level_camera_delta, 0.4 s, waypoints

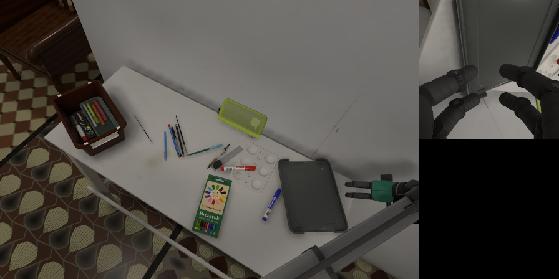R 544 914 366, -44 83 35, -90 -43 -11, 22, tips 18 -19 146, 18 19 146, -18 19 147, -18 -19 147. Camera 1025, 4 85 52, 100 -5 0

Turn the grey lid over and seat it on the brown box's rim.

R500558500501500502501t500500500i500500500m500500500r500500500
